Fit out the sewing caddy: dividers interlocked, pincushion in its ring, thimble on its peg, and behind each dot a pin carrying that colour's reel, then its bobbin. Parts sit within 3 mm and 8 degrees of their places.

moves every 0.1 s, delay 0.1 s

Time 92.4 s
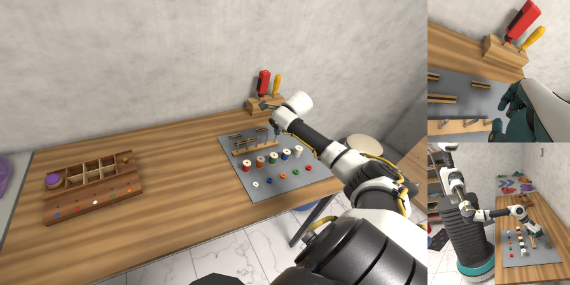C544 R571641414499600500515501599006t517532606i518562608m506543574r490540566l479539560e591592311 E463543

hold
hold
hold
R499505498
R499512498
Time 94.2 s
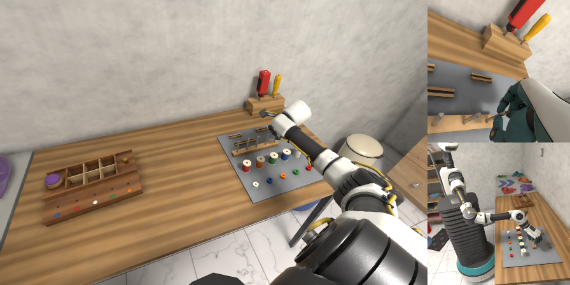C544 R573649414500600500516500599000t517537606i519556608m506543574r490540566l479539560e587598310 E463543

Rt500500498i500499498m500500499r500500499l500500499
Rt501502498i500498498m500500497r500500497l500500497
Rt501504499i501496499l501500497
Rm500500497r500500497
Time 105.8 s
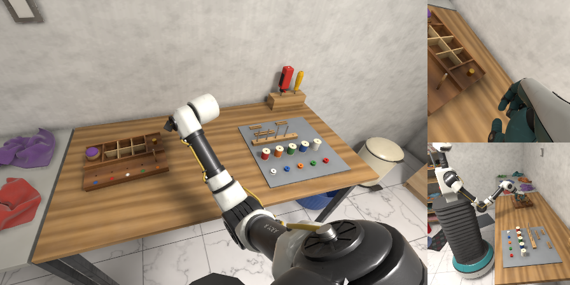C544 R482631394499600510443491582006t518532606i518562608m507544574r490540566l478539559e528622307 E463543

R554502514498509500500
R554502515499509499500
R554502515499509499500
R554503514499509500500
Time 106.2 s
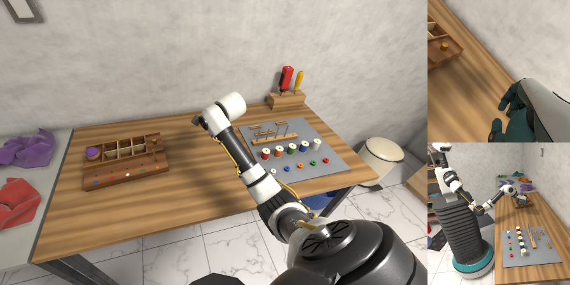C544 R504633400501600508454494589006t518532606i518562608m507544574r490540566l478539559e550619311 E463543

R554503514499509501500
R554502514499509500500
R554502514499509500500
R554502514499509500500
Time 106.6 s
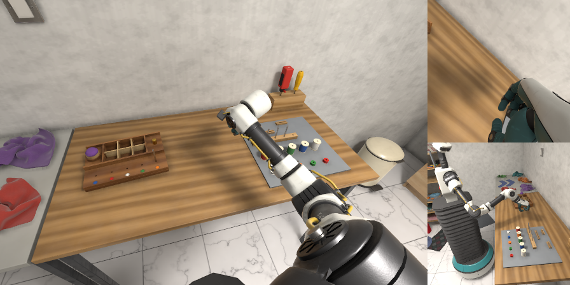C544 R527635407501600505466495594006t518532606i518562608m507544574r490540566l478539559e570610313 E463543

R554502514499509500500
R555502515499509500500
R554503514499509501500
R555503514499509501500
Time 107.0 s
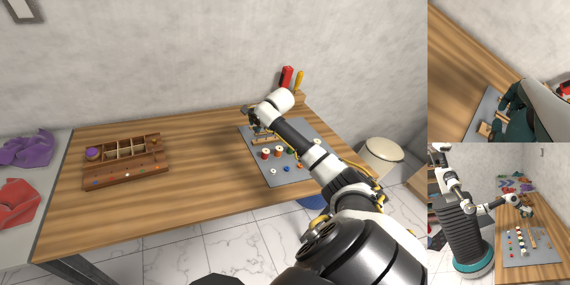C544 R549637413501600503478497598006t518532606i518562608m507544574r490540566l478539559e583599313 E463543

R555503514499509500500
R553503514499509500500
R548503513499508500500
R543502511499507500500
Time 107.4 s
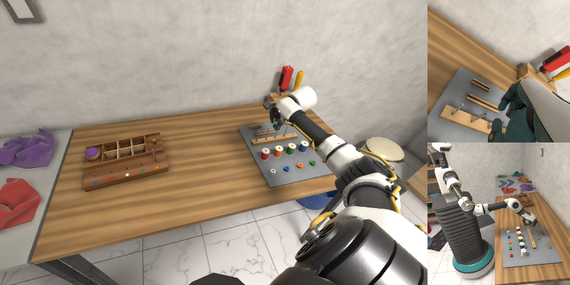C544 R571639420500600501491499600006t518532606i518562608m507544574r490540566l478539559e587592315 E463543

R532502508500506500500
R522502505500504500500
R511501501
R504499499500501499500
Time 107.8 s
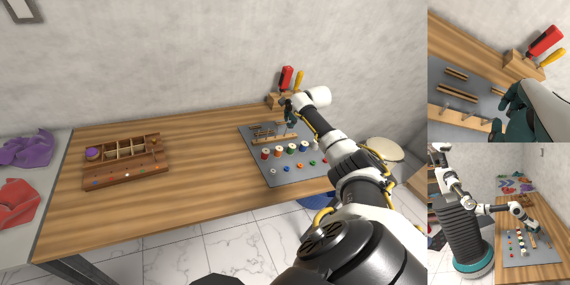C544 R586640424499600500499500600006t518532606i518562608m507544574r490540566l478539559e584591318 E463543

hold
R499498498
hold
hold
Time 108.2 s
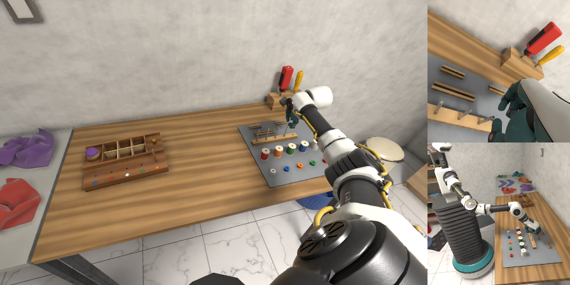C544 R587641424500600500500500600006t518532606i518562608m507544574r490540566l478539559e583591319 E463543

hold
R499498497
hold
R499497497
R499497498
hold
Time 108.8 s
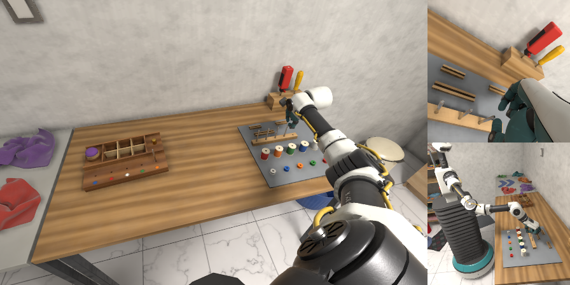C544 R587641424500600500500500600006t518532606i518562608m507544574r490540566l478539559e583591318 E463543

hold
R499505498
R499513499
R499516499
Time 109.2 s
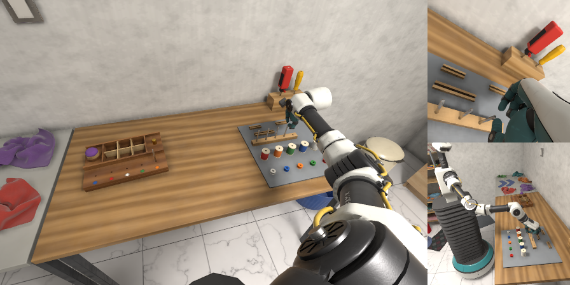C544 R587643424500600500500500600006t518532606i518562608m507544574r490540566l478539559e583592319 E463543

R499514499
R499510498
R499506498
R500502498
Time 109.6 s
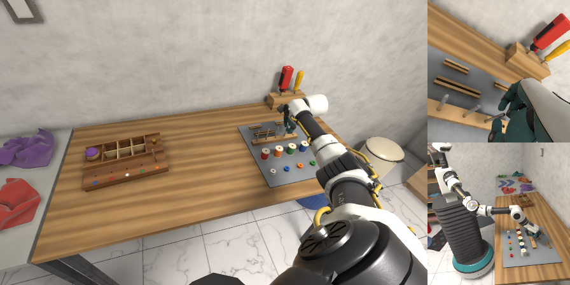C544 R587649424500600500500500600006t518532606i518562608m507544574r490540566l478539559e579595319 E463543

hold
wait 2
Rt500505500i501495500
hold
Ri501495500
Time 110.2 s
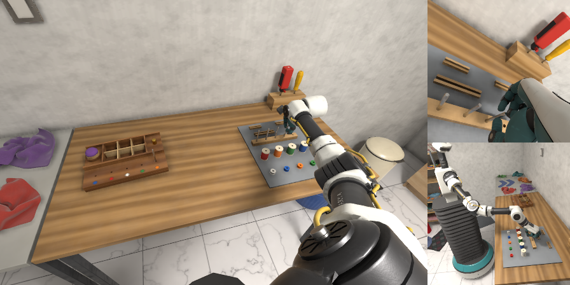C544 R587649424500600500500500600002t518534607i518559608m507544574r490540566l478539559e578595320 E463543

Ri500495500
Ri500495500
Rt500497500i499500500
Rt500500498i500499498m500500499r500500499l501500499
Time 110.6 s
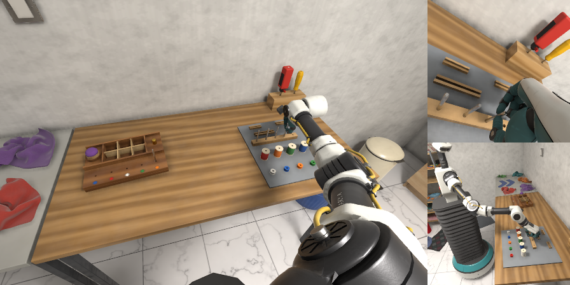C544 R587649424500600500500500600000t518536607i519554608m507544574r490540566l478539559e578595320 E463543

Rt500502498i500498498m500500497r500500497l501500497
Rt501504498i501496498
Rt500503499m500500497r500500497l500500497
Rm500500497r500500497
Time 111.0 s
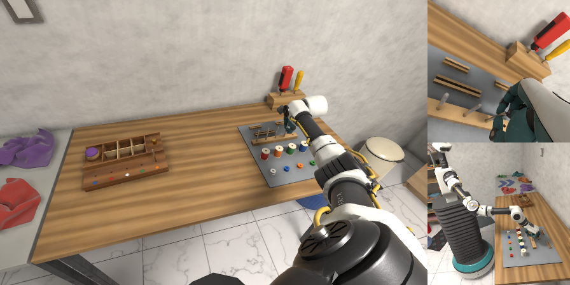C544 R587649424500600500500500600000t518536605i519554607m507544571r490540563l479539557e578595320 E463543

Ri500497499m500500497l500500498
Rm500500497r500500497l501501498
R499496497m500500497r500501498l501501498
R499490497
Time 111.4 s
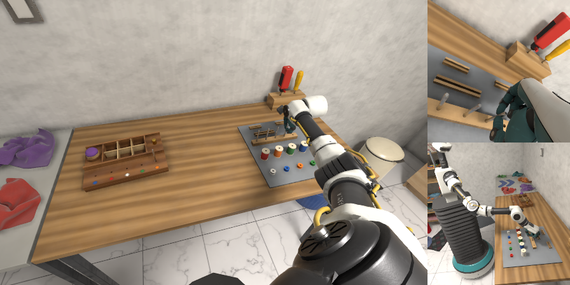C544 R587649424500600500500500600000t517536606i519553607m507544567r490540560l479540554e578595320 E463543

R500482498t501504499m500501498r500501499l500501499
R500470498
R498460497
R490453495500498500500i501496499r500501499l500500499
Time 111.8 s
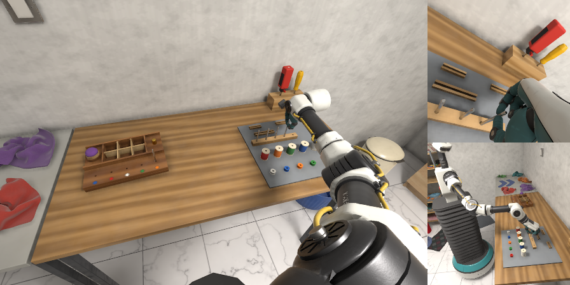C544 R587641424500600500500500600000t518537606i519554607m507545565r490541559l479541553e582593319 E463543

R480452492500496500500
R466460488501493500500
R455471484501491500500
R447481482501490500500
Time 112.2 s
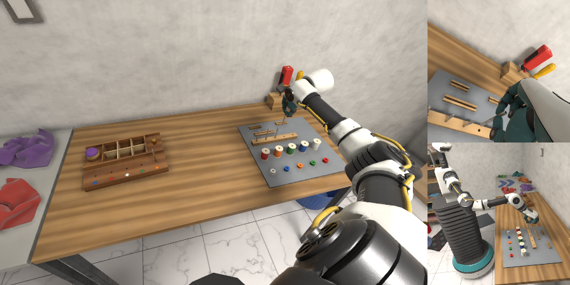C544 R577625421501600501493499600000t518537606i519553608m507545565r490542558l478541552e590583317 E463543

R445487483500489500500
R445493483500489501500
R444495483501489501500
R445496482501489500500
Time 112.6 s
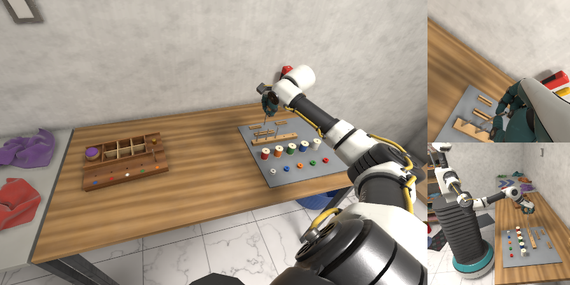C544 R555620415501600502478498598000t518537606i519553608m507545565r490542558l478541552e591584316 E463543

R444497482501489500500
R444497483501489500500
R444498483501489500500
R444498483501488500500
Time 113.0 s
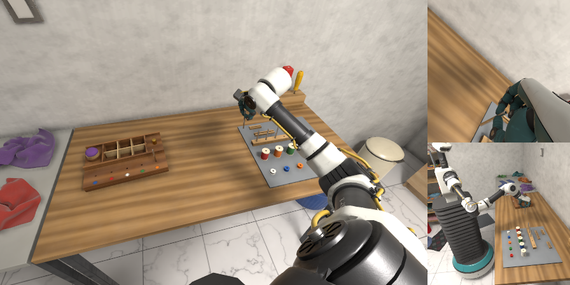C544 R532620408501600504463496593000t518537606i519553608m507545565r490542558l478541552e581597317 E463543

R445498483501489500500
R445497483501489500500
R445497482501489500500
R446497483501489500500
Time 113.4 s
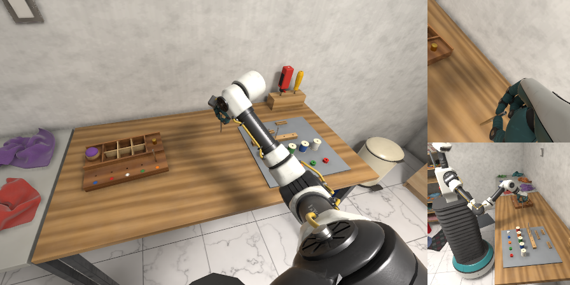C544 R510619401500600506449495586000t518537606i519553608m507545565r490542558l478541552e561610318 E463543

R445498482501489500500
R445498483501489500500
R445497482501489500500
R446497483502489501500
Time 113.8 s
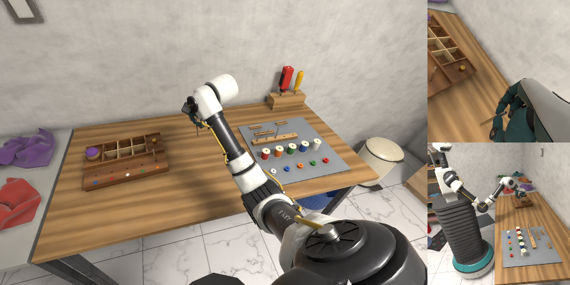C544 R488619395499600507436494577000t518537606i519553608m507545565r490542558l478541552e537616316 E463543

R446498483502489501500
R445499482501489500500
R446501482501490500500
R446506483501490501500
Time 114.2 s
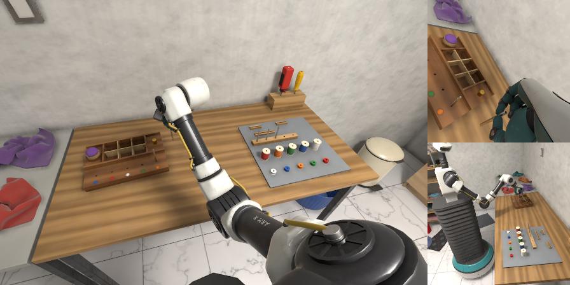C544 R465619388497600508425493566000t518537606i519553608m507545565r490542558l478541552e516617311 E463543

R447511483501489501500
R451519484502490501500
R457528486502491501500i500496497r499501499
R468534489501494501500
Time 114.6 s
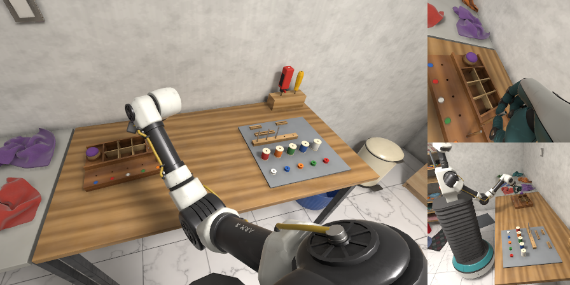C544 R445626382495599509417491554000t518537606i519553608m507545565r490542558l478541552e501615304 E463543

R479536492501496500500
R490531495501498500500
R496523497
R499511499
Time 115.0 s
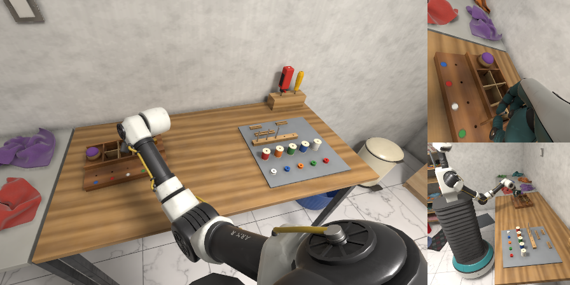C544 R437640379495599510414491550000t518537606i519553608m507545565r490542557l478541552e498616299 E463543

hold
hold
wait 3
R501498499
hold
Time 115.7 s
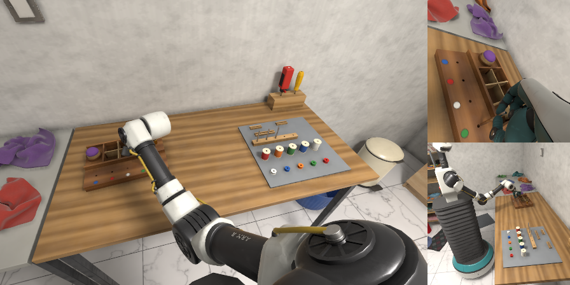C544 R437642379494599510414490550000t518537606i519553608m507545565r490542557l478541552e498617298 E463543

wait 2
R500500498
R499502497
R499503497
R499502498
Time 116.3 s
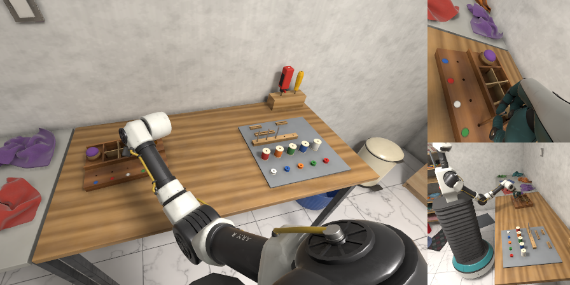C544 R437643379494599510414490550000t518537606i519553608m507545565r490542557l478541552e498617298 E463543

R500501499
R500501500
R500502499
R500501499
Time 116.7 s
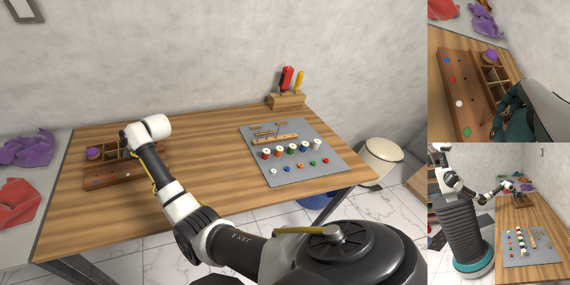C544 R437644379494599510414490550000t518537606i519553608m507545565r490542557l478541552e499618297 E463543

hold
hold
R500501500498500501500
R500504501496500501500
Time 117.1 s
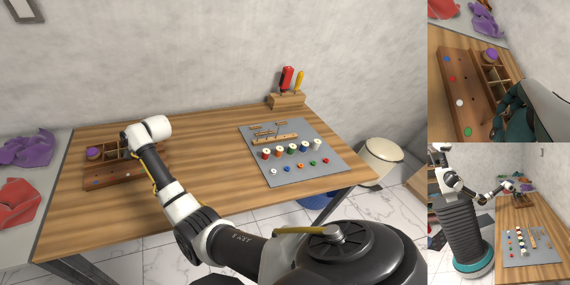C544 R437645379494599510414490550000t518537606i519553608m507545565r490542557l478541552e499618297 E463543

R500505501
R500504499
hold
hold
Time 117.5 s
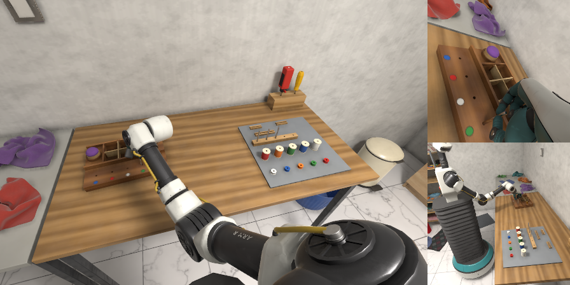C544 R437648380493600506414491550000t518537606i519553608m507545565r490542557l478541552e499617299 E463543

hold
Rt500501500i500498499
R500497499t499500500i500499500
Rt500498500i500502500
R500495499t500496500i499504500
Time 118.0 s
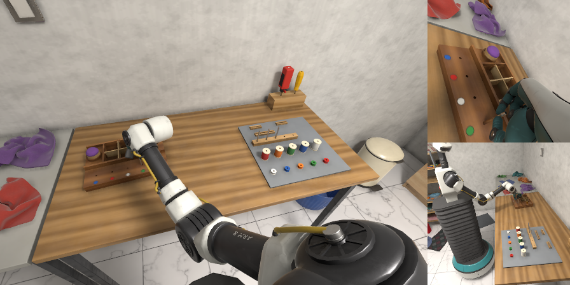C544 R437647380493600506414491550000t517536607i519553608m507545565r490542557l478541552e500617299 E463543

R500486499t501494500i499508500m500500502r500500502l500500502
R500475499t500496500i499507500r500498503
R502462499t500499500m500499507r501497504l500498505
R508454501499501500500t500502500m499499507r500498504l500499503
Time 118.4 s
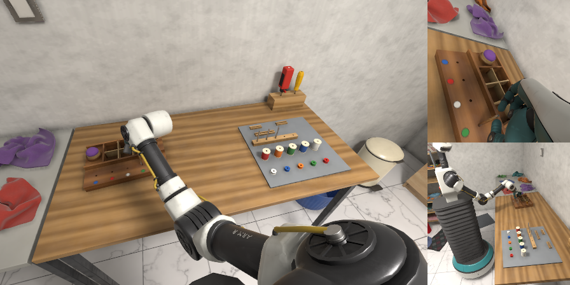C544 R437641380493600506414491550008t518530606i518561608m507545567r490541560l478541554e499617299 E463543

R525459507499504500500r500499503l500500503
R542472512499507499500r500500502l501500502
R554486515499509499500m500500501r500500502
R556493515499509499500m500500501r500500502l501500501
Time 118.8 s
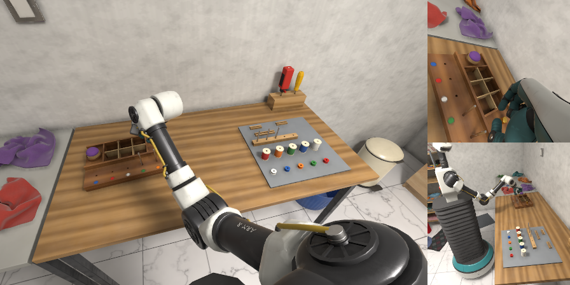C544 R449627384494600506417492556006t518532607i518563608m506544573r490540563l478540558e503615305 E463543

R556500515499509499500l500500501
R554501515499509499500r500501501
R555504515499509499500r500501501l500499501
R555504515499509499500
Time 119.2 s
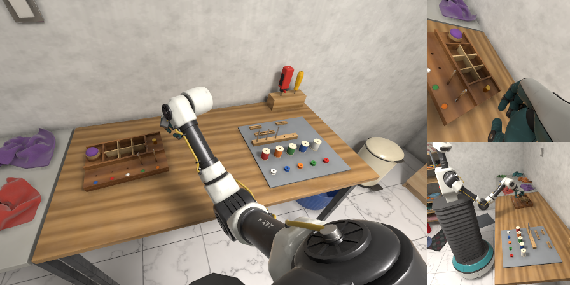C544 R472628390496600505425494566005t518533606i518563608m506543574r490540565l478540559e520619310 E463543

R556505515499509499500
R555505515499509500500
R555505515499508500500
R555504515500509499500
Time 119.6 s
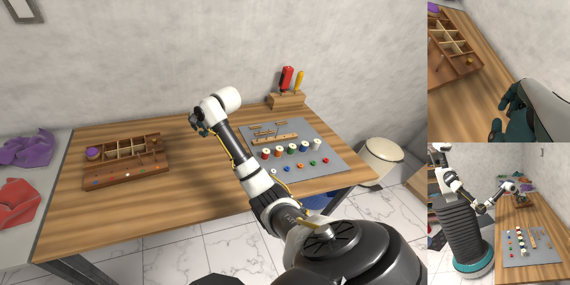C544 R495631397497600504434495575005t518533606i518563608m506543574r490540566l478539560e543618314 E463543

R555504515500509499500
R555505515499509500500
R556505515499509500500
R556505515499509499500
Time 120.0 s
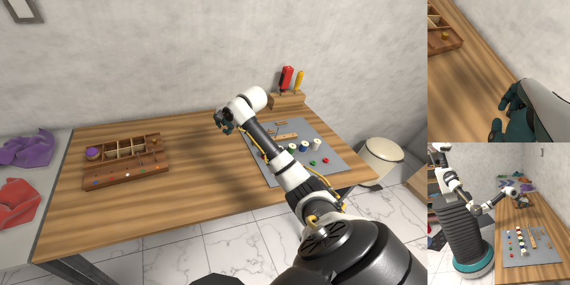C544 R517633404498600503444497583005t518533606i518563608m506543574r490540566l478539560e564611315 E463543

R555504515499509499500
R555504516499509500500
R555505516500509500500
R556505515500509499500
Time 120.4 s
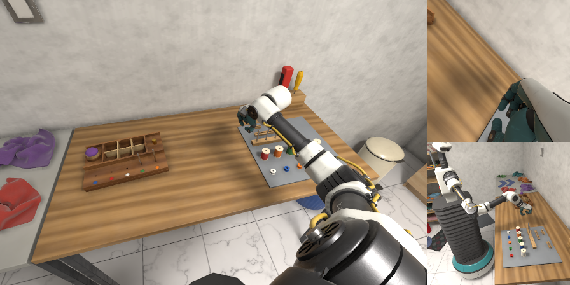C544 R540636411499600501455498589005t518533606i518563608m506543574r490540566l478539560e580601315 E463543

R555505515499509499500
R555505515499509500500
R550505514500508500500
R544504511500507499500
